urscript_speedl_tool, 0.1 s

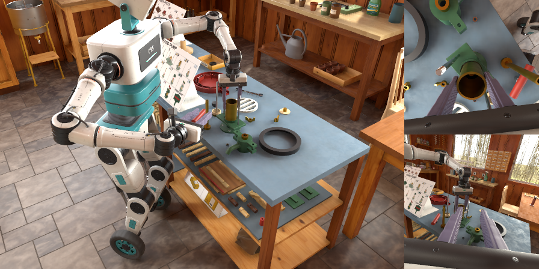R -5 700 1087, 46 14 88, 89 0 -46, 40. L 135 908 1482, 0 100 0, -100 0 -6, 57. Base. Camera 1037, -1 59 81, 100 1 0

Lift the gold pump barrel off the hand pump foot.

speedl(in_tool([0.000, 0.000, 0.000, 0.00, 0.00, 0.00]), a=5) # right
rq_move(176) # right
speedl(in_tool([0.001, 0.005, -0.250, 0.00, 0.00, 0.00]), a=5) # left
rq_move(161) # left
set_base([0.000, 0.000, 0.00])
